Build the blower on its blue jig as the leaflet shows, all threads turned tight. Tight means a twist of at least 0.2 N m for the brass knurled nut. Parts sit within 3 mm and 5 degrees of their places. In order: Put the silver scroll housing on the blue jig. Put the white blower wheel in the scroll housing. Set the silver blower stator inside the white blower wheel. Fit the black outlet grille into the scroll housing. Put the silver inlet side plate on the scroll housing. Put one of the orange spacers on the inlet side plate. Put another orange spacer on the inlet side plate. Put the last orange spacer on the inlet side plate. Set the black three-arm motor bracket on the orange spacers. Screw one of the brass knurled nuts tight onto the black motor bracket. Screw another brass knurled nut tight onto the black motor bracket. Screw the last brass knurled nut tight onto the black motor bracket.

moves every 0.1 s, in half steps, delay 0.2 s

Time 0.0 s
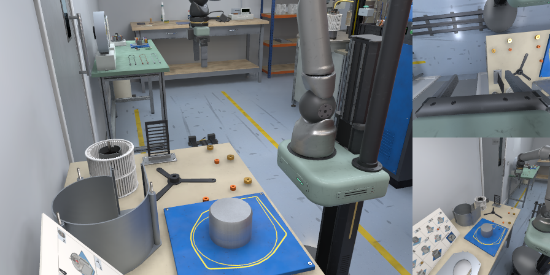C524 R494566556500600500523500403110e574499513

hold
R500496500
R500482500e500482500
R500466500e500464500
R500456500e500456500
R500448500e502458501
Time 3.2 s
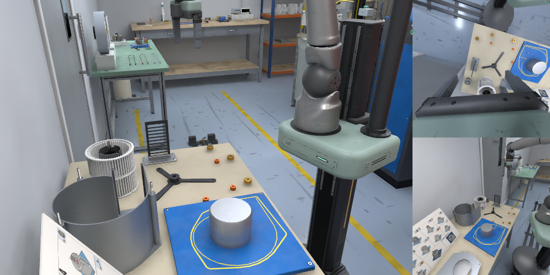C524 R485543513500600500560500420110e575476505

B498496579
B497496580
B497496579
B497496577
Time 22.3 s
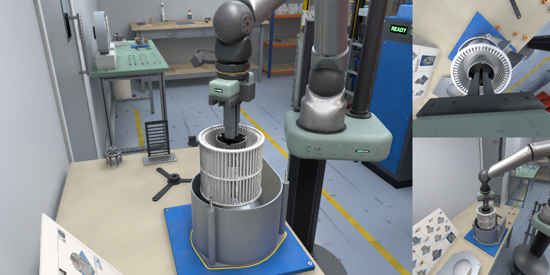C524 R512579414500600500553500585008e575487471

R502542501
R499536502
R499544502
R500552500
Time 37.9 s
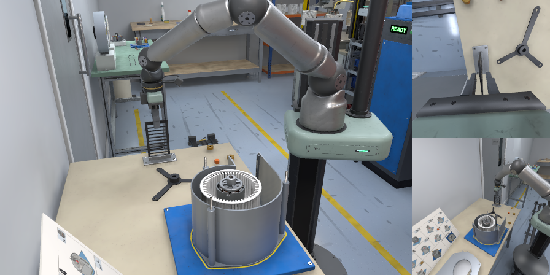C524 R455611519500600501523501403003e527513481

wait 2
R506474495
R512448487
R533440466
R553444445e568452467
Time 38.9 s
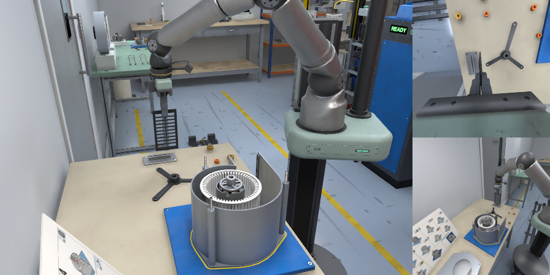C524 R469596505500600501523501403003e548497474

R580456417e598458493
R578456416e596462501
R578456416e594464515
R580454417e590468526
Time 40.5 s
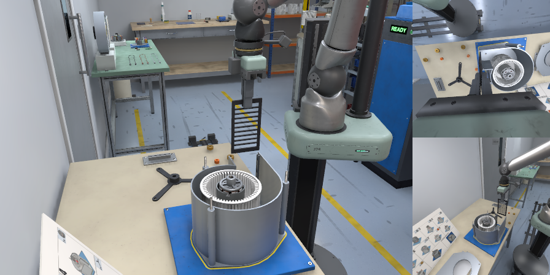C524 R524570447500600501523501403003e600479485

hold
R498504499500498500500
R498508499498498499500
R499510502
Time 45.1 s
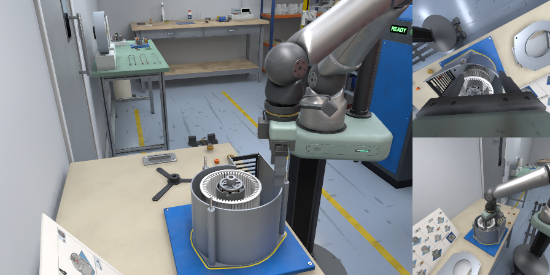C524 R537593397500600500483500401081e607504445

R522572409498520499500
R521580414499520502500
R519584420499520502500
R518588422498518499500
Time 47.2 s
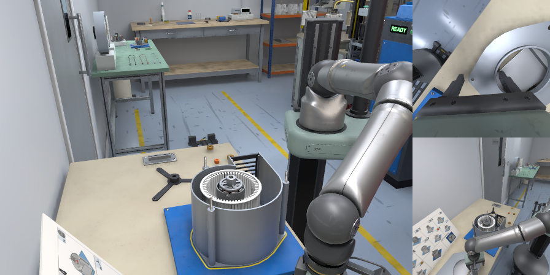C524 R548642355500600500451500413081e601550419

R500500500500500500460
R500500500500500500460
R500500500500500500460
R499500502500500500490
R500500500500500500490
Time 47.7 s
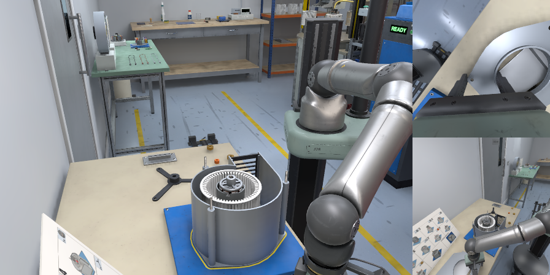C524 R548642355500600500451500413064e601550419

R500500500500500500490
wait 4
R498474501500496500500
R492444506500486500500
R479426515498462501500e501450513
R469426527498438501500
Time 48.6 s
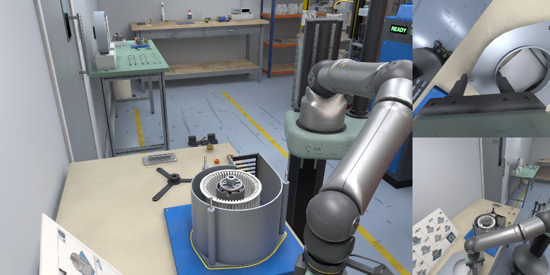C524 R547636355501600501456501410064e600546420

R460428536499422502500
R453430541499410502500
R453432541500406500500
R450432542500406500500e468440530
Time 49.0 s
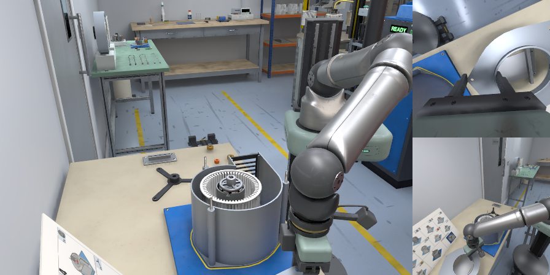C524 R538621363500600500514500401064e596532425

R450432542498406499500e470442533
R453432541498406499500e467444536
R452436542498406499500e464446539
R452442542498406499500e461450541
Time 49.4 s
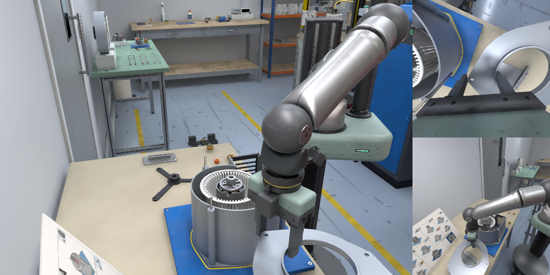C524 R528606372500600501578501437064e589519432

R452450542498406499500e460458538
R452460542498406499500
R453472541501406498500
R452482542501406498500
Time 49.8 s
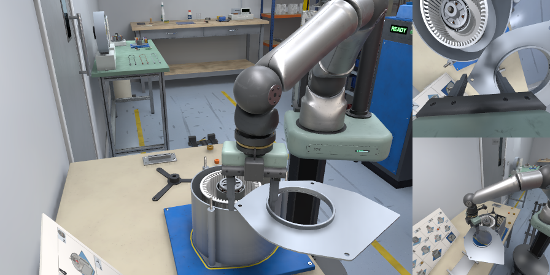C524 R517595382499600500600501507064e580509441

R453490541499408498500
R457496540499414498500
R466500532500430500500e472492519
R474502524500446500500e480496511
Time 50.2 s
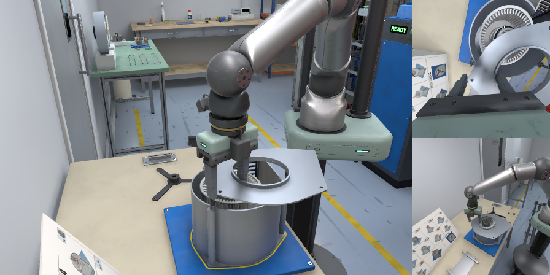C524 R506592391500600499571501571064e570504449

R485510515502466499500
R491518508502484499500
R498514501
hold
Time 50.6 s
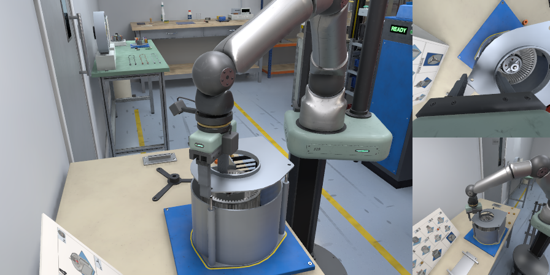C524 R502595394500600499547501588064e567504450

hold
R501498502503500497500
hold
R500500500
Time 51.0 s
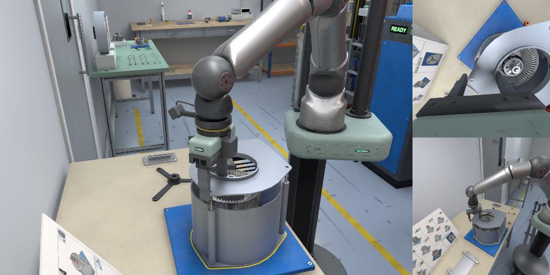C524 R502595395500600500547500588064e567505450

hold
R500504500
R500508500502500501500
R500510500
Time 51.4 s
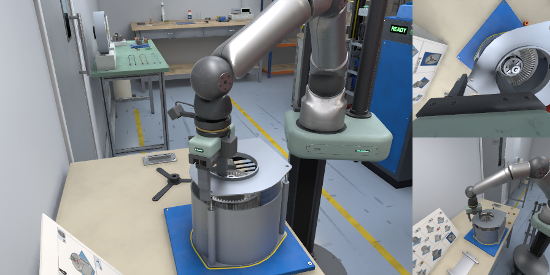C524 R502596395500600500547500588064e566505450

R502510501
R501510502
R499510502
R500510500
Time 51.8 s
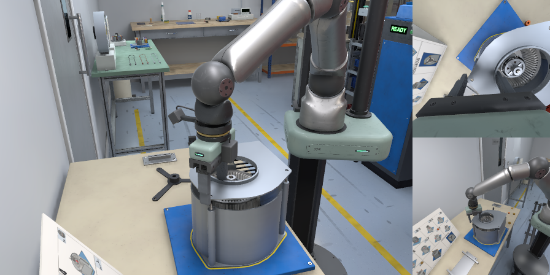C524 R502598395500600500547500588064e566506449

R500510500
R502508501
R502508501
R500510500
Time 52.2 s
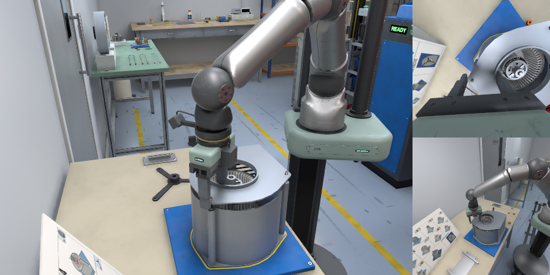C524 R502601395500600500547500588064e566506448

R500510500
R500508500
R502510501
R501510502
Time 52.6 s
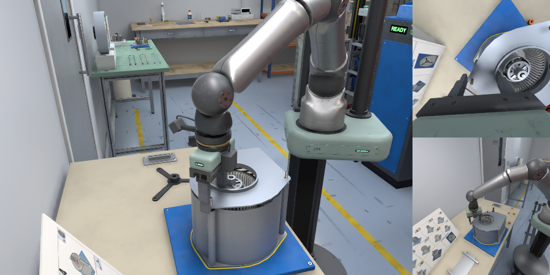C524 R502603394500600500547500588064e565507448

R499508502
R499504502
R500502500
hold
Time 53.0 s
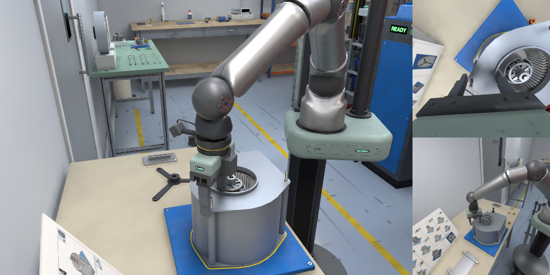C524 R502605395500600500547500588064e565508447

hold
R502502501500500500514
hold
R500500500
hold
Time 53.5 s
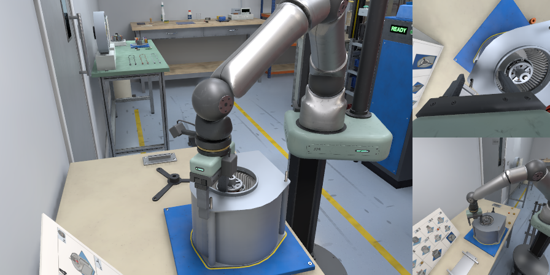C524 R502605395500600500547500588078e565508447

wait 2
R500474500
R501446504
R507436521500504500500
R511442543500510500460
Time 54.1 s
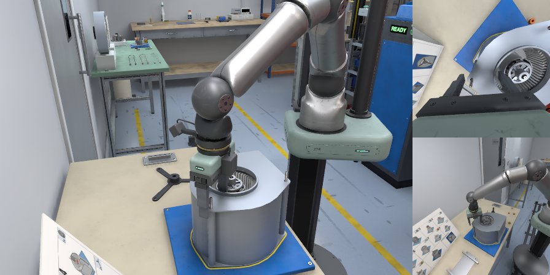C524 R502601395500600500547500588078e566506449

R516464573500516500460e533450545
R522484598500522500460
R527496610500524500489
R525500615500526500500
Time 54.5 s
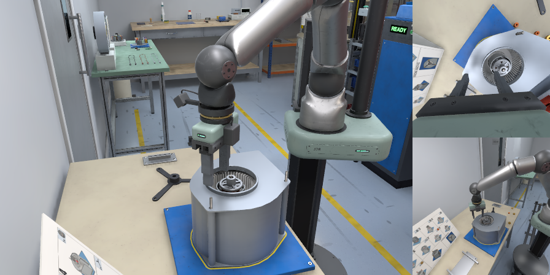C524 R505591407500600500555500583037e572495459

R527500616500526500500
R527504616502524499500
R527514614502524499500
R524526611500524500500e517476549
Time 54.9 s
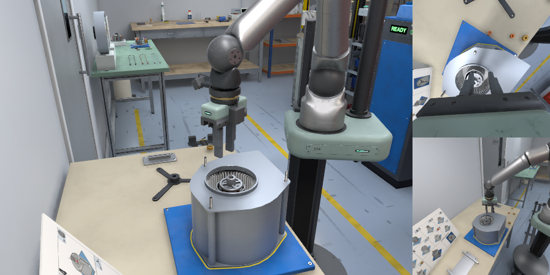C524 R512591436500600500572501569032e578484475

R523546602500522500500
R520568589502520499500
R514590568502516499500
R511602549500510500500
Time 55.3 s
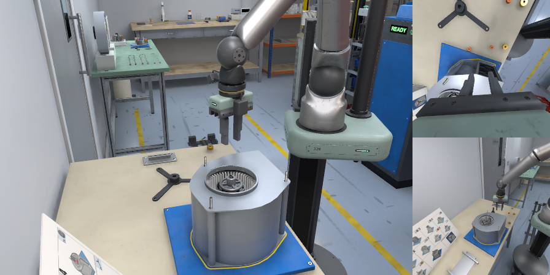C524 R516600457500600499582501557032e579481482

R507600533500508500500
R504592522
R503586511500502500500
R501576504
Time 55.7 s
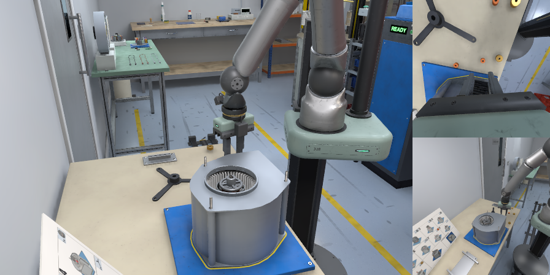C524 R518621467500600500586500550032e566488474

R500558500
R501538498
R501518498
hold
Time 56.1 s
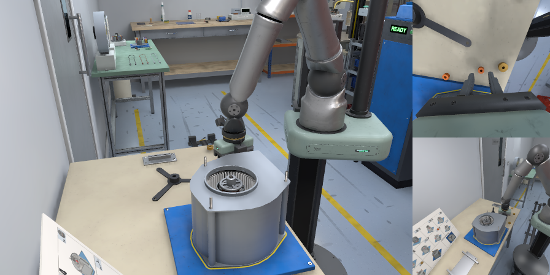C524 R519637468500600500587500550032e554496470

R500500500
hold
R500502500
R500514500
R500528500
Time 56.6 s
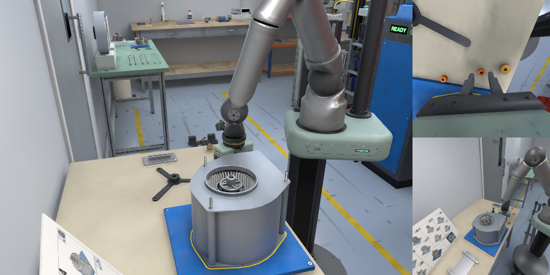C524 R518638468500600500587500550032e553496470

R499530502e477520491
R502522501e484516491
R500512500e490508499
Re496502501
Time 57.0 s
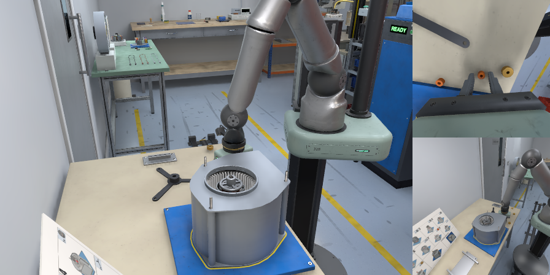C524 R519644468500600500587500550032e548500469

hold
R501500498500500500468
R500500500
hold
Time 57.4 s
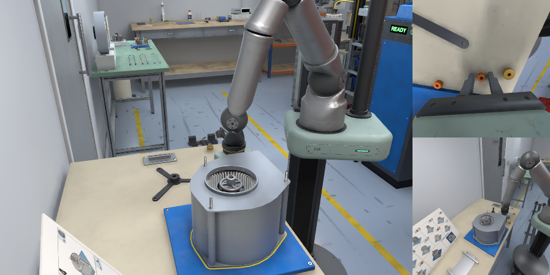C524 R519645468500600500587500550031e548500469

hold
hold
hold
R500470500
R500438500
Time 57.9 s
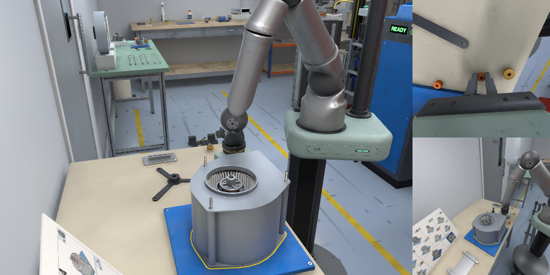C524 R519645468500600500587500550017e548500469

R501408496
R498388491
R496382478
R491386460
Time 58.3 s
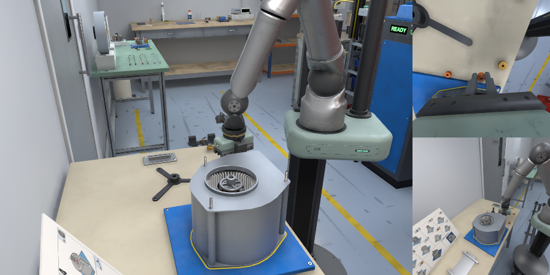C524 R518625467500600499587500550017e565489473

R484396439
R481408422
R476432402
R472456388
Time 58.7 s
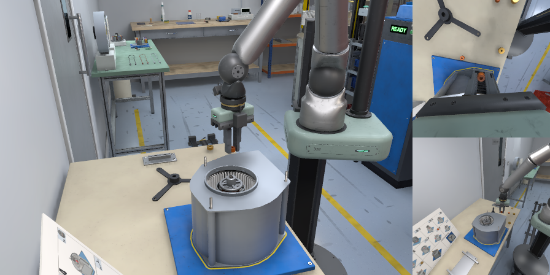C524 R516602455500600500587500550017e578483479

R470474379e492534433
R471482377e489540428
R471484375e485544431
R473482378e479548436
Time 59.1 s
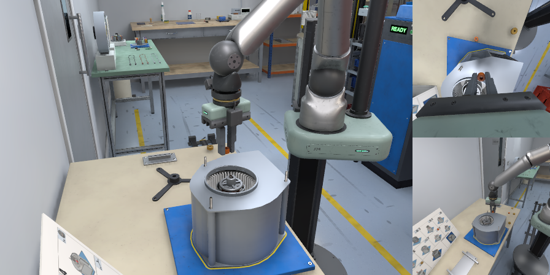C524 R509594429500600500587499550017e577489466

R472482382e476552439
R473484386e474554440
R476486402e473552450
R483490422e476546462
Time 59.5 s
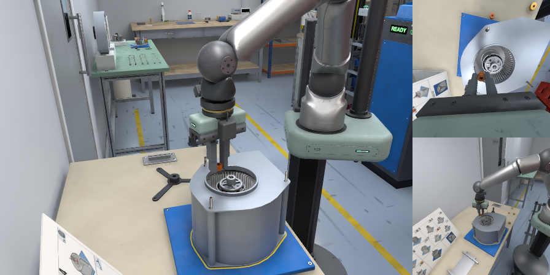C524 R503590402500600501587499550017e572501452

R487500451e482534474
R491510473
R496510491498500499500
hold
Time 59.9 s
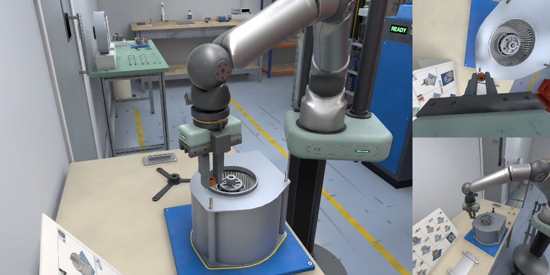C524 R501590390500600500587500550017e568509445

hold
hold
R501514498
R501526498
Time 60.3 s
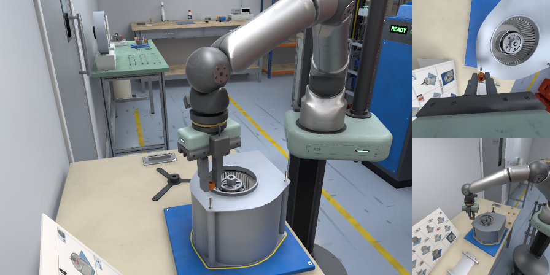C524 R500591390501600499587500550017e568509445

R500528500
R500522500
R500522500
R500524500
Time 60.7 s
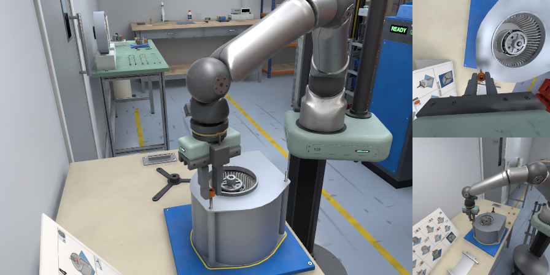C524 R501596389501600499587500550017e567510444

R500526500
R500526500
R500516500
hold
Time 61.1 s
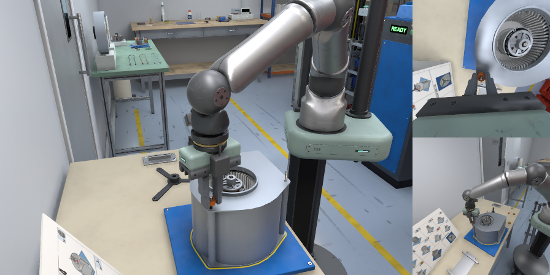C524 R501602389501600500587500550017e567512443

hold
R500500500
R500500500500500500510
hold
hold
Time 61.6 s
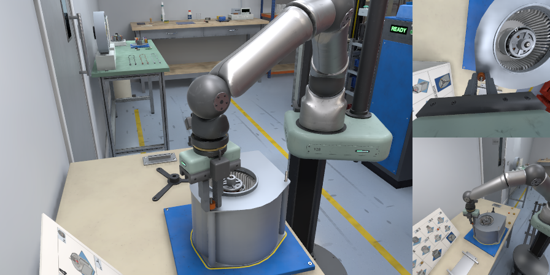C524 R501602389501600499587500550027e567512443

hold
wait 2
R501476504
R501450511500500500505
R501446532
